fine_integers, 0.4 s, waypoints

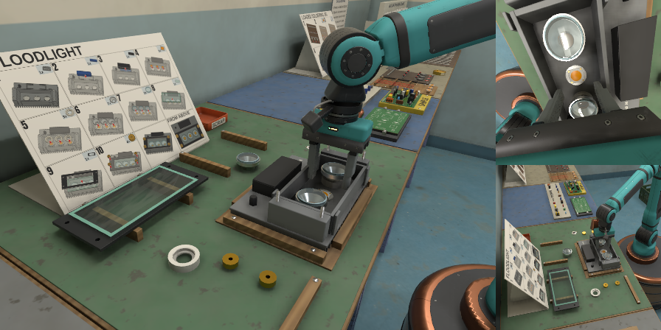R 413 407 63, 0 0 -100, 95 30 0, 57. Camera 86 911 388, 66 -59 -47, -65 -76 4
41330,40722,6284,18563,25325,-22,5745

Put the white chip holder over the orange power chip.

42219,47878,11284,18454,25396,22,5745
